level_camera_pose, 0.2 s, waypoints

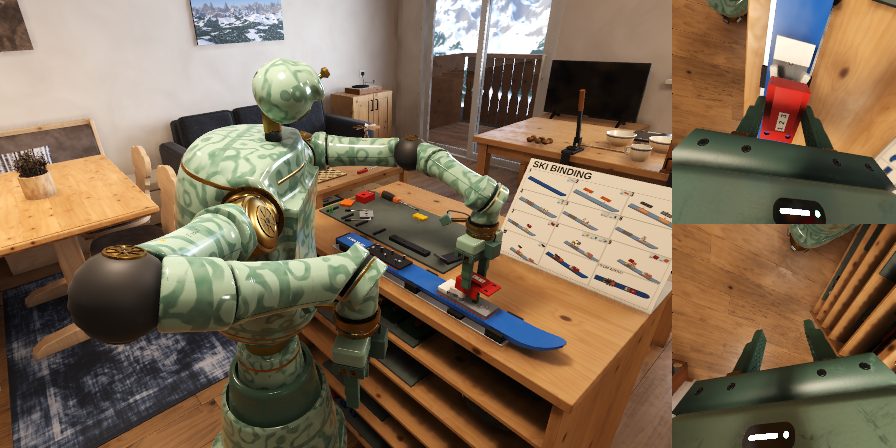R 14 524 478, 0 100 0, 29 0 96, 54. L 302 552 803, -2 100 0, 79 2 61, 49. Base. Camera 653, -2 44 90, 100 4 0
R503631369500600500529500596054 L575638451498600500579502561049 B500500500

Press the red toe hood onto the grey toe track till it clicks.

R504631369500600500529500596054 L577639451499600500579501561039
